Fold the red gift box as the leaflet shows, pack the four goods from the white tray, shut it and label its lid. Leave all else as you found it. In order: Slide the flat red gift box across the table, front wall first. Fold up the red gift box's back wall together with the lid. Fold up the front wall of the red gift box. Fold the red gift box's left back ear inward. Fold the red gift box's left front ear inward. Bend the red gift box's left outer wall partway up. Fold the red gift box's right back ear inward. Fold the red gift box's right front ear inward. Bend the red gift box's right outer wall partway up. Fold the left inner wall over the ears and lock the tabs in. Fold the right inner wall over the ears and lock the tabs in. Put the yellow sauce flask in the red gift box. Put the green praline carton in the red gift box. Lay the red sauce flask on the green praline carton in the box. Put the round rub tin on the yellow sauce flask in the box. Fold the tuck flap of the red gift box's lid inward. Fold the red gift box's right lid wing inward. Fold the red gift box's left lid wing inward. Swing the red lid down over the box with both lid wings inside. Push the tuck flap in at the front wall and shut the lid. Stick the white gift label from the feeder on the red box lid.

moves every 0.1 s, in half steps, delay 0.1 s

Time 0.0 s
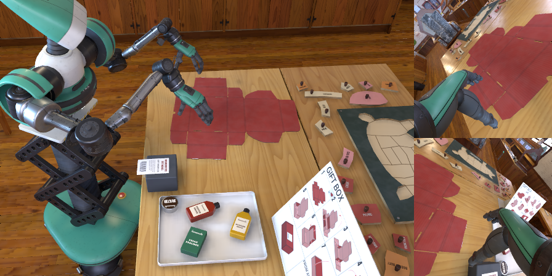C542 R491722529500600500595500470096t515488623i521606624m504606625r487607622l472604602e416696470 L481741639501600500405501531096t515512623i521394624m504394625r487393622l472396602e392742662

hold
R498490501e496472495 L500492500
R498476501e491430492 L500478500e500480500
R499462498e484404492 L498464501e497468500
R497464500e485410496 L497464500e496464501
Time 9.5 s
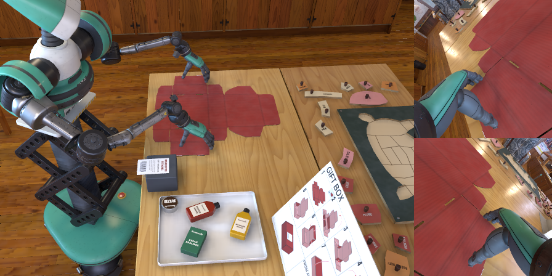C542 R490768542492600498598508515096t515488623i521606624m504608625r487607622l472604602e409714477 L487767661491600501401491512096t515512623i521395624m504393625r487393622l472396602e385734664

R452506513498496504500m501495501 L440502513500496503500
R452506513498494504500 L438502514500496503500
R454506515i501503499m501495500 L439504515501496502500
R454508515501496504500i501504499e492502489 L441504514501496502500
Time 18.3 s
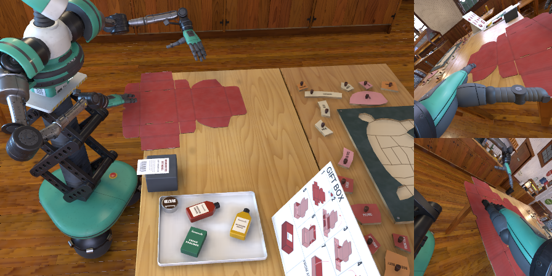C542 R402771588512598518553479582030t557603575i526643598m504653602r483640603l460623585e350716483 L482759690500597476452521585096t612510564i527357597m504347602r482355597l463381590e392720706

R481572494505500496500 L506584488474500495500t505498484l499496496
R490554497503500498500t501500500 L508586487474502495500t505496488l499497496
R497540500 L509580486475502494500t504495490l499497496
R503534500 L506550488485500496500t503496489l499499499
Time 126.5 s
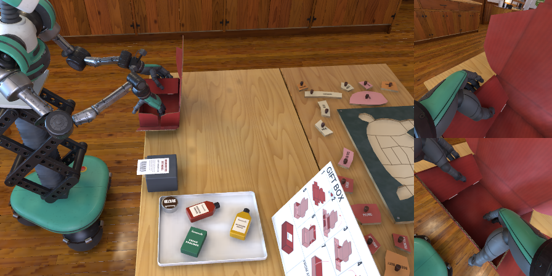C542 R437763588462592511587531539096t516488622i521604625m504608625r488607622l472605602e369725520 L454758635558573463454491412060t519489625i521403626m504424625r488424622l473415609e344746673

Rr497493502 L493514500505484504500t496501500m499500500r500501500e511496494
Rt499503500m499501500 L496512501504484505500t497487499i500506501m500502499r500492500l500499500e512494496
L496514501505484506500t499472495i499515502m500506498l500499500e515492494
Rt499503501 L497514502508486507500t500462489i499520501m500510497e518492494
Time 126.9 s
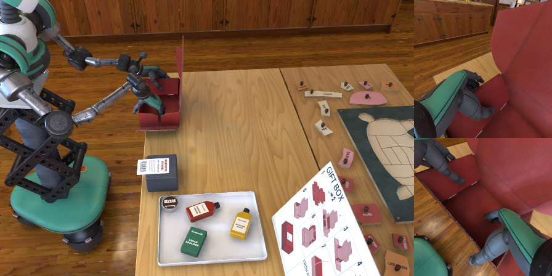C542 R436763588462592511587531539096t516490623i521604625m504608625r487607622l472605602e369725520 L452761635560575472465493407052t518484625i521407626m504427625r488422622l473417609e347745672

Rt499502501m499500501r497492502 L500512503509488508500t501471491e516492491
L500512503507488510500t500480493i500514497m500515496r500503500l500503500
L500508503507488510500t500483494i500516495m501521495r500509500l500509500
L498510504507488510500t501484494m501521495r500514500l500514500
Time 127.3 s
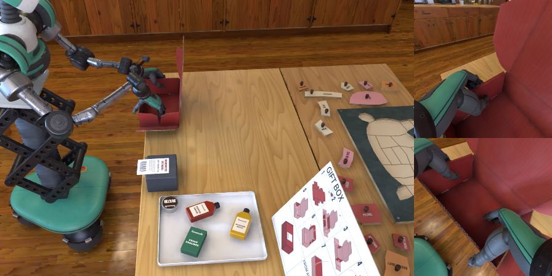C542 R437763588462592511587531539096t515488622i521604625m504607625r487606622l472605602e369725520 L451763636558580482474497403012t518459619i520429625m504435623r488421622l473419609e350744670

Rm499500501r498494501 L498512501507490510500t501482493i500509497m501521493r500513500l500513500
Rr498495501 L500514500507492510500t500480492m500521492r500509500
Rm499499501 L501516502504496509500t500479491i500506499m499521491l500505500
Rr499500500 L501516504500496510500t499478490m499522490r500503500l500503500
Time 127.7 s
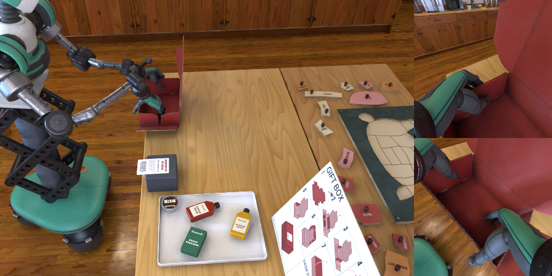C542 R436763588462592511587531538096t516489623i521604625m505608625r485602623l472605602e369725520 L451763637555583490481501402008t519460621i520434623m505438626r488436622l472434609e353742666

Rm498498501r500501500 L501518504494498509500i500507498
Rm498497501r500502500 L502518506492498509500
Rr501503500 L502518506490500507500
Rt498503500m498496501r501503500 L504518505490500507500
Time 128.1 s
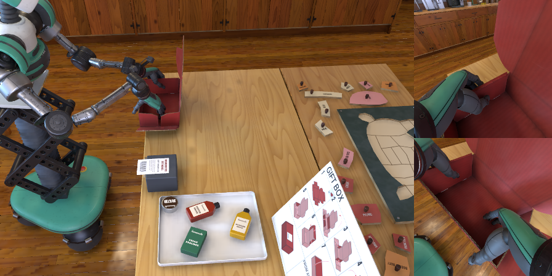C542 R436763588462592511587531538096t516490623i521604625m505609624r486602622l472605602e369725520 L450763637551585488481497402008t520460622i521436623m502439626r488438622l472436609e354742665

Rm497495502r501504500 L504520505490500510500t498476489i500505499m503521489l500501500
Rm497495502r501505499 L505520506490498510500
Rt499502501m497495502r501506499
Rm497495502r501507498 L504520505
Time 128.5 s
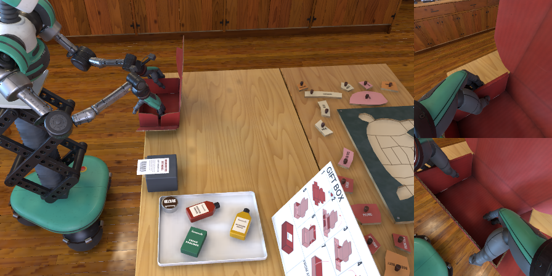C542 R436763588462592511587532538096t515491623i521604625m504608625r487603623l472605602e369725520 L450763637549586483482491402008t520461622i521436623m504439626r488438622l472437609e354742665

Rr501507498
Rm498495502r501507498 Li500503499m501522488
Rt499503500 L504520505498500504500
Rr500503499
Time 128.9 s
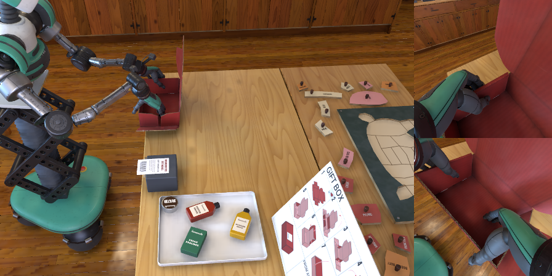C542 R436763588462592512587531538096t515489623i521604625m503607625r488609621l472605602e369725520 L451763637549586483482491402008t519461622i521436623m502440626r488438622l472437609e354742665

hold
Rr499501500 Lt497476489m504523488
Rt498501500
Rr499500500
Rm499496501r499499500
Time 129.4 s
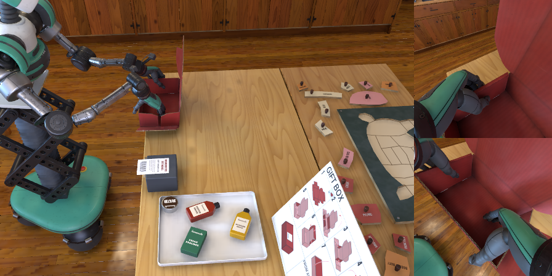C542 R436763588462592512587531538096t516491623i521604625m503606625r488609621l472605602e369725520 L450763637549586483481491402008t520461622i521436623m504440626r488438622l472437609e354742665

hold
Rr499498500
hold
Rm500496502r498497501
Lt495476489i499502500m501524487
Rr498497502
Rr498497502
Rr498496502
hold
Lt494476489m501524485
Rm500497501r498496501
Rr498495501
Rm501497501
hold
Lt496484494i500501500m501514493
R496526498m501498502r498495502 L504520505501502502500t499496499i500501500m500504499
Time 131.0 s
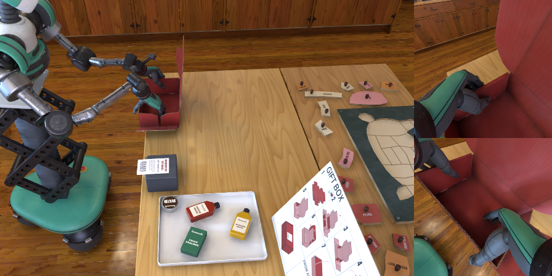C542 R437763588462592511587531538096t516490622i521604625m504606625r488608621l472605602e369725520 L450763637549586483482491402009t520462622i520436624m504440625r488438622l472437609e354742665

R496528498 L505522506502504503500t500501500i500499500m500499500r500499500l500499500
L505520506504504502500i500498500m499498500r500498500l500498500
R494530499 L505512506506506501500t499500499i500497500m500497500r500497500l500497500
L502500506510516500500t499500499i500497500m500497500r500497500l500497500
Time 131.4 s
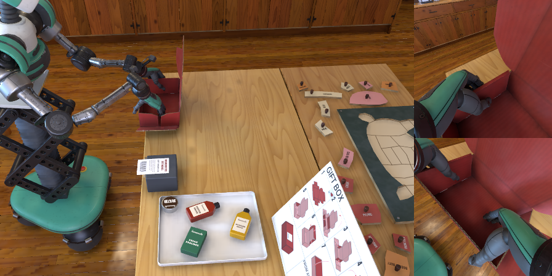C542 R437763588462592511587531538096t516490622i521604625m504605626r488606622l472605602e369725520 L450765638548586484478494403016t521467623i520435624m504438625r488436622l472435609e353742666

Rm501499501r498496501 L501492504513524498500t497506500i500492501m500491500r500492500l500491500
Rm501500501 L500488503515530496500t495515501i500485502m500485500r500489500l500488500
L500486503515530496500t494522500i501481501m500485500r500488500l500486500e493498540
L500486500516530495500t494520499i501488500m500488500r500488500l501491500e494494542
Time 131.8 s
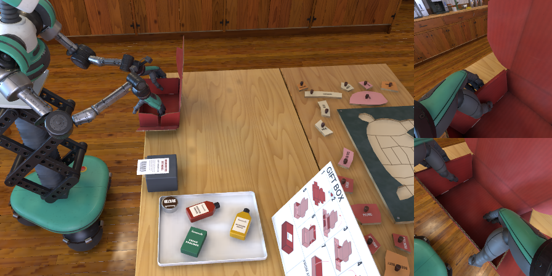C542 R437763588463592511587531538096t516490622i521604625m504605626r488606622l472605602e369725520 L450762639547587484460504408047t518484624i520419625m504424625r488425622l472422610e351742673

Rm501501500r498497501 L500486500520528493500t494514499i500496500l501493500
L500486500523528490500t495508499i500501500
L499486498524528489500t497502500i500503500
Rt497503500m500501500 L499484498526528488500t498498500i500503500
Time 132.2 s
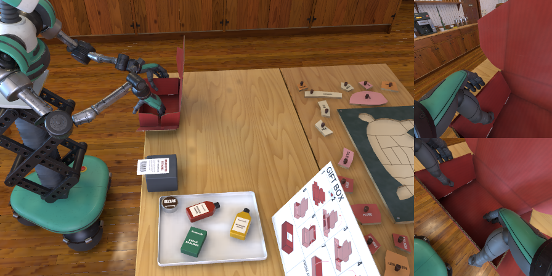C542 R437763588462592511587531538096t516490622i521604625m504605625r488606622l472605602e369725520 L449759639549586487445519418067t513498623i521415625m504418625r488417622l473415610e350741679

Rt497503501 L499484498529528488500t499495500
Rm500502501r498498501 L498484497537524490500t499494500
L497482492544520492500t499494501
Rt498504501 L496482488547520493500t498493501
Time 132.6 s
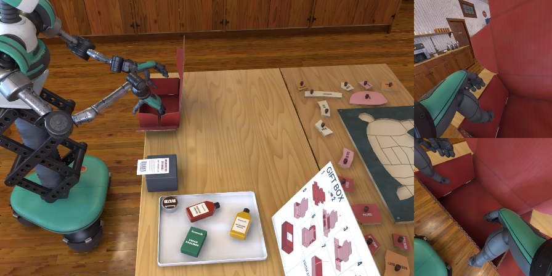C542 R437763588462592511587531538096t515488622i521604625m504605625r487606622l472605602e369725520 L448754638555584501434545440062t515495624i521418625m504417625r488417622l473415610e349739686

Rm500502500 L497484490549518496500t498493500e516482515
Rm500503500 L502494493548512507500t498494500
L510500497545506517500t497495500
L512504496546504521500t496495500
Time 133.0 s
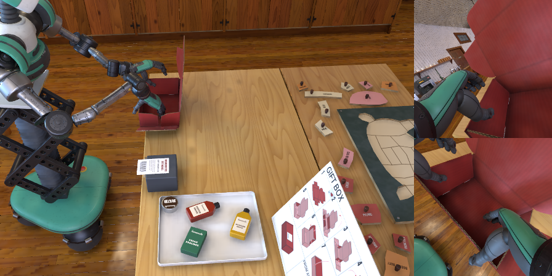C542 R437763588462592511587531538096t515490623i521604625m504606625r487607622l472605602e369725520 L447752637554581524427558465057t517490624i521418625m504417625r488417622l473415610e354736686

L512508499543504521500
Rr498498501 L508512501530502517500
L508516504518502511500t494495499
L506524505t493496499
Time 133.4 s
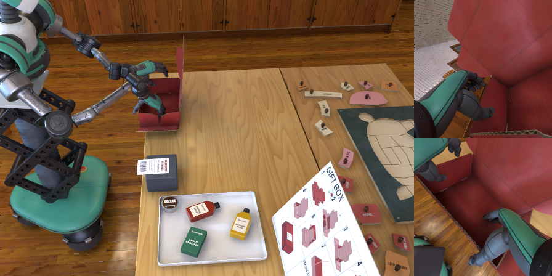C542 R437763588462592511587531538096t515490623i521604625m504606625r487607621l472605602e369725520 L447753636545579541420556479055t518488624i521418625m504417625r488417622l473415610e358734682

L508532507502504503500
L507536510501504502500t492499500
Rm501503500 L506538511501504502500t492500500e494500512
Rt499502500 Lt492502500
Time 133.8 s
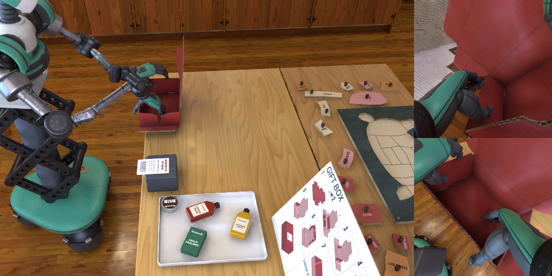C542 R436763588462592511587531538096t515490623i521604625m504607625r487608621l472605602e369725520 L447756636547578540420557482054t517484624i520413625m504417625r488417622l473415610e357735683

L511530514i502507501
Lt492505500i502510501
Rr498496501 Li502512501m500501500
Lt492505500i501513501
Rm500502501r498496502 Lt492506499i501515500
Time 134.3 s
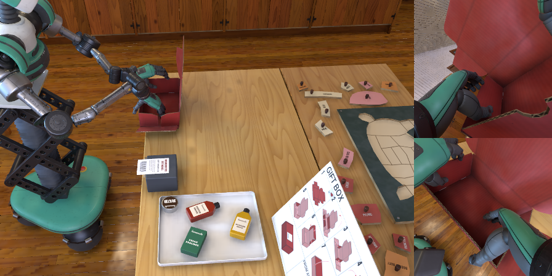C542 R436763588462592511587531538096t516491623i521604625m504607625r488608621l472605602e369725520 L447756636549578540421559483056t516486625i521410625m504418625r488417622l473415610e357735684

Li500516500
Lt497498500i499505501m500501500r500503500l500503500
L507520512496498508500t497498500r500502500l499502500
L507510510489496508500t498501500i499505500m500499500r499500500l499500500
R494526499 L510498507485494506500t499504500m501499500r500497500l500497500
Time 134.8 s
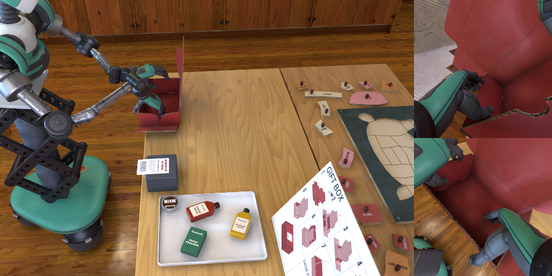C542 R436763588463592511587531538096t516491622i521604625m504606626r488607622l472605602e369725520 L447756636549578538421558482057t515486625i522409626m503417625r488419622l472417610e357735684

R492518499 L508488504481494504500t500505500m501498500r500496500l500496500
R484502495500502517500 L506480501478498511500i499505500
R473480490504506519500m500502500r498496501 L504474502476504531500i499504500m500499500r500499500
R466456485509508518500t500499500 L503468500474512542500i500501500
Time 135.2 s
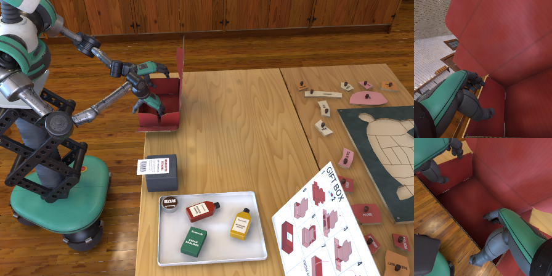C542 R435762587459590512586534537096t515491623i521604625m504610625r486605623l472605602e369725519 L448754636543586528418550474060t517491625i521416625m504416625r487415622l472413610e357735684

R469434478511506514500t500498501m500498500r501502499 L500468500473516545500t498500500e522474509
R474424469508498504500t501497501m500498500 L501470502475516544500i500499500
R483416458500486490500t501498500r501503499 L505474504477518542500
R491416447496478481500 L504482502482522533500
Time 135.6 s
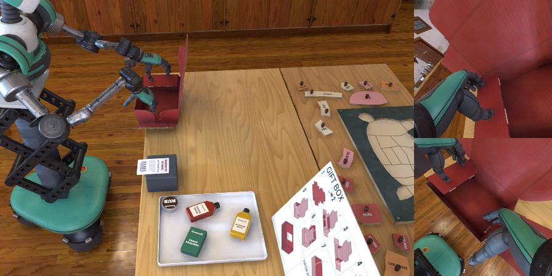C542 R428746581457589517585534539096t515488623i521604625m504607626r487606622l472605602e366722511 L448747635511599505403512479060t515491625i521416625m504416625r487415622l472413610e362729686

R496422441493474478500 L504492505490526520500
R498446427494472472500 L502502506498530511500
R503478410496470465500 L503502508500530507500
R507504395500468463500 L502502506499524506500
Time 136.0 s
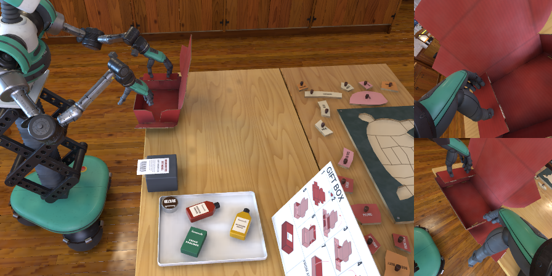C542 R428734568471596507582521553096t515488623i521604625m504607626r487607622l472605602e364717504 L448746636501600501400501496060t515491625i521416625m504416625r487415622l472413610e363727687

R512510389500468463500
R514510392500468463500
R516510394500468463500
R517510392500468460500
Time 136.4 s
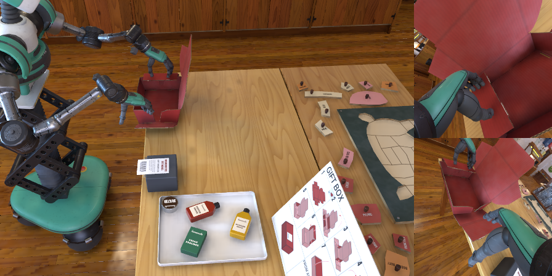C542 R432736542501600504569497572096t515488623i521604625m504607626r487607622l472605602e344711487 L448746636500600500400500504060t515491625i521416625m504416625r487415622l472413610e363726689

R520510393500466460500
R517508415499474468500 Li501500500
R511504457
R503502490 L500502500
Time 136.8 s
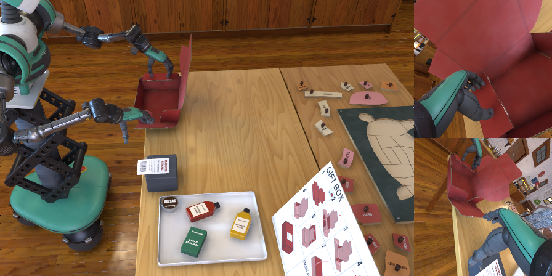C542 R436738525522597506554483583096t515488623i521604625m504607626r487607622l472605602e335709483 L448746636500600500400500504060t515491625i521416625m504416625r487415622l472413610e362726689

hold
hold
hold
hold
R497500500 L497502500
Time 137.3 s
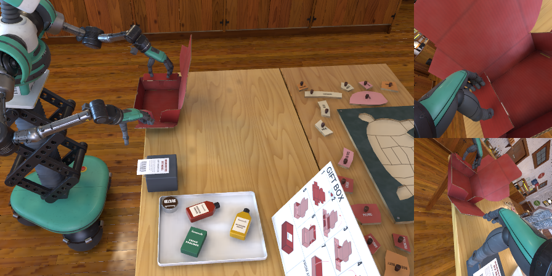C542 R436738525522597505554483583096t515488623i521604625m504607626r487607622l472605602e335709483 L448746636500600500400500504060t515491625i522416625m504416625r487415622l472413610e362726689

R497500500500498500500 Li499500500
hold
hold
Li500502500
R498498507500502503500
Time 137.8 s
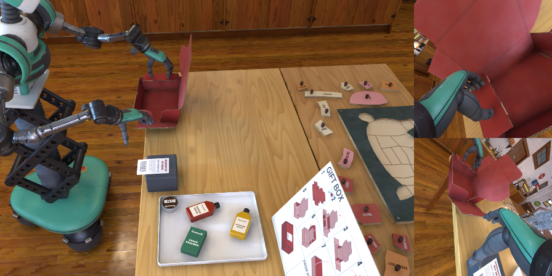C542 R436738525522597505553483583096t515488623i521604625m504607626r487607622l472605602e335709483 L448746636500600500400500504060t515491625i521415625m504416625r487415622l472413610e362727689

R491490544496512515500
R482484583493522530500 Li500502500
R479480606491528539500
R480478610491530539500 L500502503500504500500i500503500
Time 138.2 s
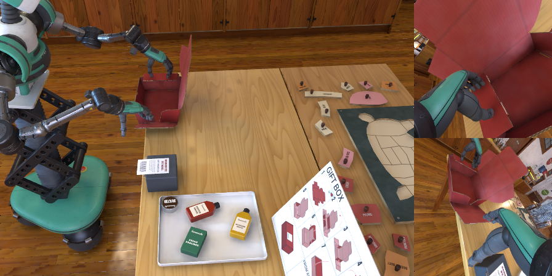C542 R433736536507600501563495578096t515488623i521604625m504607626r487607622l472605602e339708484 L448746636500600500400500504060t515491625i521415625m504416625r487415622l472413610e362727689

R481478609491530539500 L496502505502516499500
R484482609491530539500 L494502509504530499500
R490496607498532534500 L493502510504538499500
R497514607503536528500 L496502511503540500500
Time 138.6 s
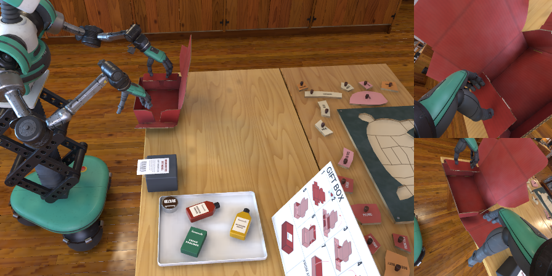C542 R428732562476597497577521560096t515488623i521604625m504607626r487607622l472605602e362713499 L447746638501600503402501522060t515491625i521416625m504416625r487415622l472413610e361726693

R502526603506540525500 L496502511503540500500
R503534600507540522500 L497502510504540499500i501502501
R502550586508534517500 L497502510503540498500
R501566569506524511500 L497502512502538493500
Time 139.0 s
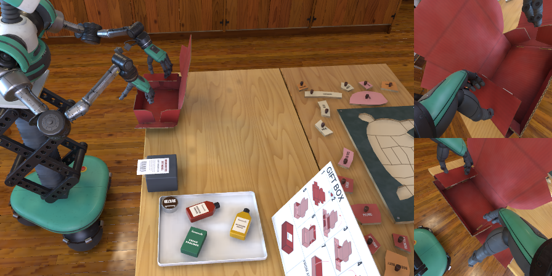C542 R428739583461592510586533539096t515488623i521604625m504607626r487607622l472605602e370719513 L447746640503600504413501549060t515491625i521416626m504416625r487415622l472413610e359724697

R502582546504514505500 L497504512501538492500i500502500
R502590529 L497506512501538492500
R505584514 L498506511500538490500
R509572508 L500506510500538490500
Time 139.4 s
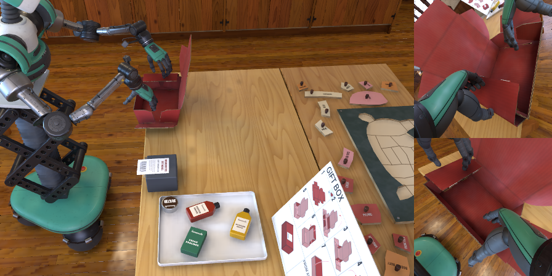C542 R429757590459590513588535534096t515488623i521604625m504607626r487607622l472605602e368725517 L447747642512599503430506571060t515491625i521416626m504416625r487415622l472413610e357723701

R514548505 L501506512500538490500
R518528501 L501506512500538490500i500502499
R514522499 L501508512494538489500
R509526498 L506510511490536487500
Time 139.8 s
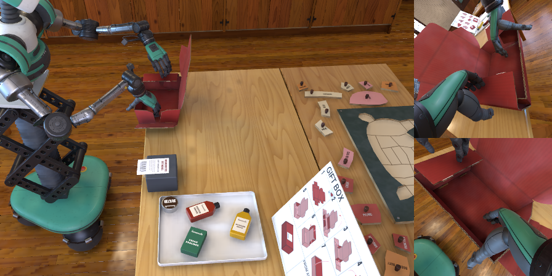C542 R432763591461591514588533534096t516484622i521604625m505604626r488602623l472605602e368727519 L447747644520598497453513587059t515491625i521417625m504416625r487415622l472413610e355723702

Rt498505502r499507498 L510512510488534487500i501500500
Rt498506502m499504499r499508498 L512512509488534487500
R500524497t498506502m499505499r498510498 L512512509488536487500
Rt498505502m498506499r498511497 L509512506486534488500
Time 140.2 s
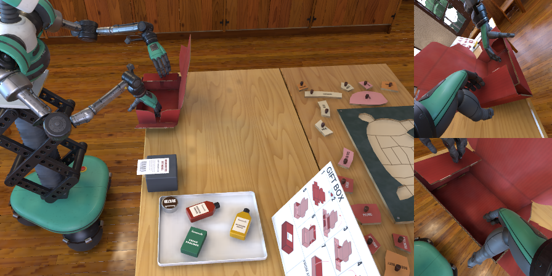C542 R432763592463592514589531534096t516487623i521604625m505603626r489600623l472605602e368727519 L448749646528594482478525594060t515491625i521415625m504416625r487415622l472413610e355724701

Rm498507499r498513497 L509514498483526490500
Rm498507499r497514497 L506516491477516492500
Rt499507502m498507499r497515496 L505516484474510495500i500501501
Rm498507499r497515496 L505516484471508494500
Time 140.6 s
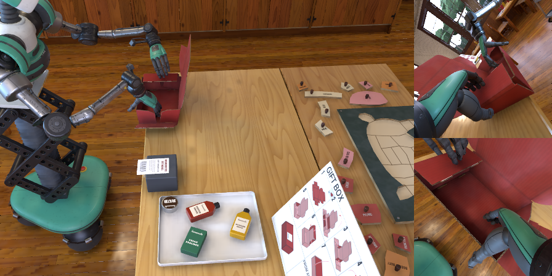C542 R432763591463592514589531534096t515486622i521604625m504605625r489601623l472605602e368727519 L449750645531589465492539592060t515491625i521416625m504416625r487415622l472413610e355726698

Rr497516495 L506516481471508494500
Rt500506502 L506516481474508495500
R502524499499500508500t500506501r497514495 L506512488483504498500
Rt500504501 Li500499500
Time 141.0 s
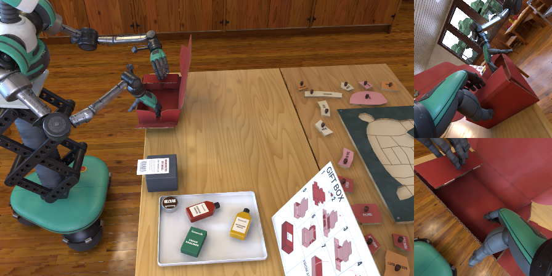C542 R432763591463592514589531534096t514488623i521604625m504607625r488607621l472605602e367727519 L449752641532579447499556583061t514492624i521417626m504416625r487415622l472413610e355731693

Rt499503500r496511496 Lr500502500l500501500
Rt498501500m499505500 Lt501494500i500502500m500502500r500506500l500506500
Rt499500499r497508498 Lt501492500
Rt499499499r497506498 L505504494498500501500i500503500
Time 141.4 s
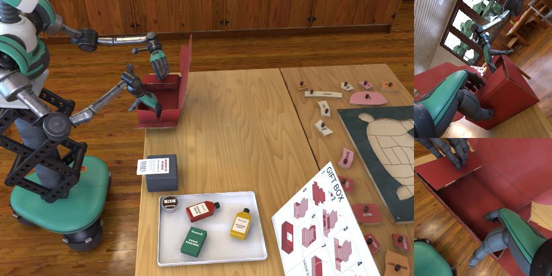C542 R432763592463592514589531533096t513487621i521604625m503606625r487612620l472605602e367727519 L449753640532578446499557582059t514491624i521417626m504417625r487419622l472417610e355732692

Rt500498499m500505500r497504499 L504506492t501492500i500503500m500502500r500502500l500502499
Rt500498500r498502499 L504514492508500501500i500503500m500503500r500502500l500502499
Rr498500500 L506522495520500500500t502493499i500503499r500503500l500502500
Rr499499501 L508530494528500501500i500504499
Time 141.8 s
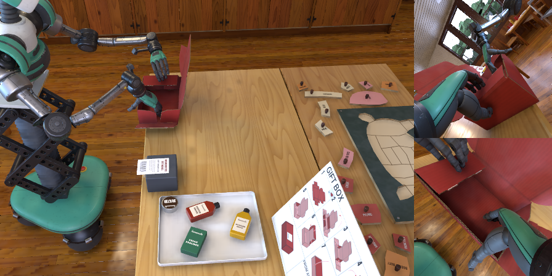C542 R433763592464592514589530533096t514483620i521604625m504605625r486614619l472605602e368727519 L449753640532580449499554584053t514487624i521418626m504419625r487422622l472421609e355732692

Rr499498501 L508538494531500502500t501495500
Rt500501500m500507500r499496501 L508544494534498505500
Rr499495502 L508552497536498505500
Rr500493502 L506558498539500506500e510484507
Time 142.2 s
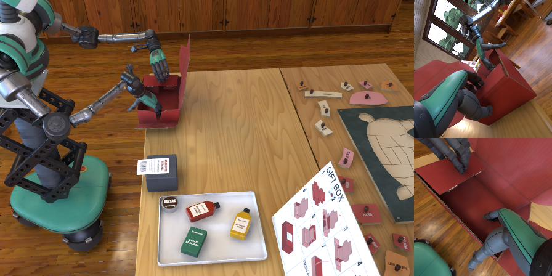C542 R432763591464592514590530533096t514483620i521604625m504606625r486612620l472605602e367727519 L449754640534588465499537593056t515484624i519411624m503416624r487424622l472421609e357728694

Rt500501500m500506499r500494502 L507564500542500506500m501506501l500501500
Rr501494502 L507572500543498508500t500497500r500501500
L507580502542498509500t500497499i502514501
Rr501495502 L508586507537498510500t500496499i503515501
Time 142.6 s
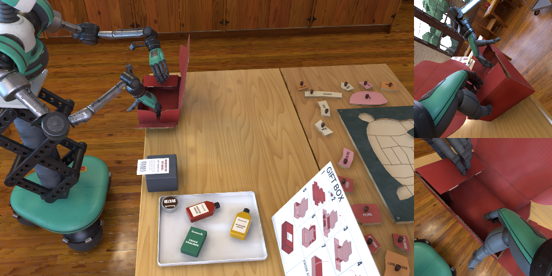C542 R432763591464592514590530533096t514483620i521604625m504608625r487609621l472605602e367727519 L449753639535591478499524597055t515483625i518408624m503417623r488424622l472422609e358725696

R513508500500500503500t501502502m500504500 L514510502498500501500t500494499i503517501m501506502
Rt501503503r501493502 Lt500494499
R510508500t501503502m499503500 Lt500492499i503516500
Rt499504502 Lt500489499i501514500m501503500r500501500l500502500
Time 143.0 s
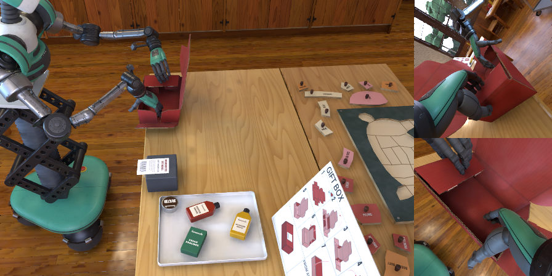C542 R434763591466593514590528533096t516485622i521604625m504606625r488605622l472605602e367727519 L451752639535590475500527596051t516483624i520414625m503421625r488425622l472422609e358726696

Rr500499500 Lt500488499i501515500m501504500
R502508499t499503501r500503499 Ll500501500
R507508500r500504499 Lt500494499i501511500m500501500r500497500l500497500
R510512500t500499500m499503500 L503516500502500503500t500502500i501505500m500496500r500493500l501494500
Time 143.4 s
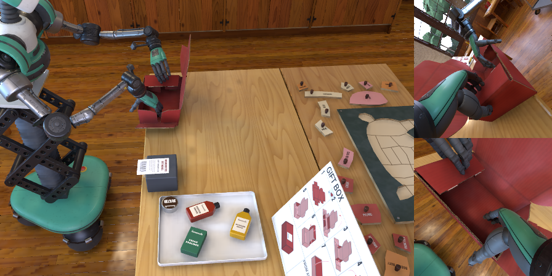C542 R434763591465593514590529533096t515489623i521604625m504607625r488605622l472605602e367727519 L451752639535591476500525597050t516483625i520414625m504422625r488426622l472424609e358725696

R507518500 L503514500491500504500t499506500i501503500m500494500r500491500l501494500
R506524498 L504512502478502504500t499506500i502503500l501495500
Rr499503499 L505508504471502504500t500505500l500496500
Rm498508499 L506504505469500506500
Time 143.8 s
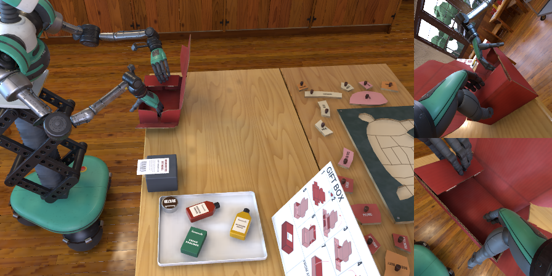C542 R435763592466593514590528533096t515485622i521604625m505603626r488603622l472605602e368727520 L450753639533588466500536593058t515490624i520416625m504417625r488417622l473416610e358727695

R500524497t500504501m498509498r499505499 L507502502466500505500
Rt499505501m498510498r499506499 L507504502471502504500
Rt499506502m498511498r499507498 L506504501484502502500t501498500
Rt500507503 L504504499496500501500t501497500
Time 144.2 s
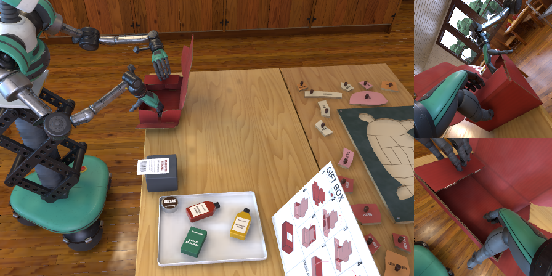C542 R435763592466593514590528533096t516484621i521604625m504605625r488604622l472605602e368727520 L451752639531580448499555583061t514493624i521417625m504416625r487416622l473414609e357730692

Rt500508503r498507498
Rt499506502r498506499 Lt501496500
Rm498508499
Lt502495500
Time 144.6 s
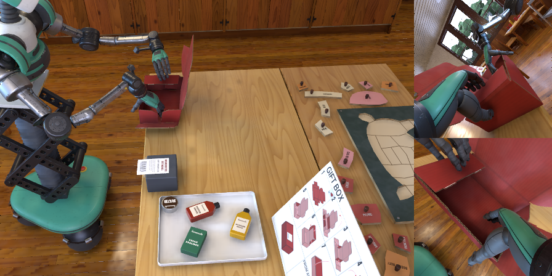C542 R435763592467593514590527533096t516488623i521604625m504607625r487609621l472605602e368727519 L451752639531579448499555583060t514492624i521417625m504416625r487416622l473414609e357730691

Rt498504501
Rm499505500r499500500 L506504498t502495500
Rm500503501r500499500 L506504498498500501500t502495500
Rm500502501r500498500 Li500501500l500499500
